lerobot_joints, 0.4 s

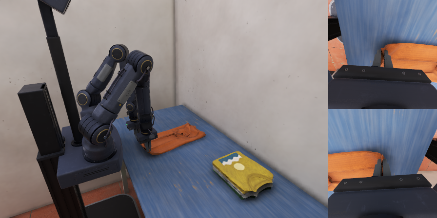R joints -25 48 -8 129 -57 13 -20, 323 -86 51, 3 5 -100, -99 -10 -3, 3. L joints -39 50 -20 132 -16 6 -43, 306 75 51, 3 -5 -100, 99 10 3, 8. Torso joints 573. Base. Camera 60 -980 731, 35 84 -42, 92 -40 -4
{"right_j1.pos": -24.6, "right_j2.pos": 47.6, "right_j3.pos": -7.7, "right_j4.pos": 129.3, "right_j5.pos": -56.8, "right_j6.pos": 13.2, "right_j7.pos": -20.1, "right_grip.pos": 3, "left_j1.pos": -39.1, "left_j2.pos": 50.5, "left_j3.pos": -19.6, "left_j4.pos": 131.5, "left_j5.pos": -16.1, "left_j6.pos": 5.6, "left_j7.pos": -42.9, "left_grip.pos": 7, "t1.pos": 572.9, "forward.pos": 0.0, "left.pos": 0.0, "turn_left.pos": 0.0}

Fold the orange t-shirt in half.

{"right_j1.pos": -12.7, "right_j2.pos": 40.2, "right_j3.pos": 7.1, "right_j4.pos": 123.6, "right_j5.pos": -45.8, "right_j6.pos": 29.7, "right_j7.pos": -34.5, "right_grip.pos": 0, "left_j1.pos": -34.9, "left_j2.pos": 41.0, "left_j3.pos": -16.3, "left_j4.pos": 126.6, "left_j5.pos": -16.1, "left_j6.pos": 20.1, "left_j7.pos": -47.0, "left_grip.pos": 3, "t1.pos": 573.1, "forward.pos": -0.2, "left.pos": 0.0, "turn_left.pos": 0.0}
